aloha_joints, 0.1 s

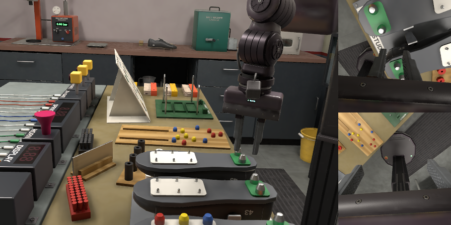R joints 148 11 -101 98 -84 55 174, 377 22 589, 0 0 -100, 0 -100 0, 110. L joints -35 119 -93 101 40 14 -156, -7 639 203, 0 1 -100, 97 24 0, 27. Torso joints 937. Base. Camera -238 1269 487, 54 -78 -32, -81 -58 5
[-0.612, 2.077, -1.631, 1.756, 0.700, 0.249, -2.719, 0.25, 2.578, 0.200, -1.763, 1.703, -1.467, 0.968, 3.033, 1.00, 0.937, 0.000, 0.000, 0.000]

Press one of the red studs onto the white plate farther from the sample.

[-0.595, 2.152, -1.527, 1.890, 0.578, 0.191, -2.588, 0.25, 2.577, 0.198, -1.761, 1.704, -1.466, 0.969, 3.036, 1.00, 0.937, 0.000, 0.000, 0.000]
